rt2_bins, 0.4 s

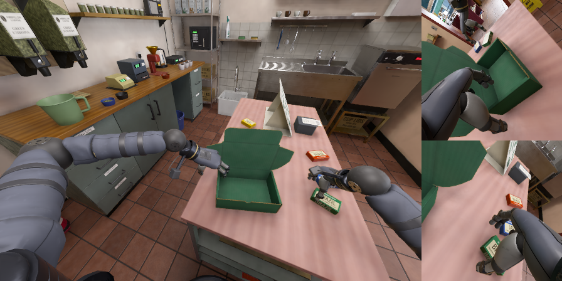R 529 -312 101, 0 0 -100, 99 -11 0, 80, tips 15 -1 124, 24 94 125, 7 94 125, -10 40 66, -21 39 60. L 481 91 129, 22 -6 -97, -11 99 -9, 79, tips 15 0 125, 24 -94 126, 6 -94 125, -10 -41 66, -22 -39 59. Base. Camera 133 19 598, 75 17 -64, 23 -97 0

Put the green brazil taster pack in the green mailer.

0 131 89 114 128 127 71 43 128 128 128 128 128 128 128 128 128 128 128 128 128 128 128 128 128 128 128 128 128 44 128 128 128 128 128 128 128 128 128 128 128 128 128 128 128 128 128 128
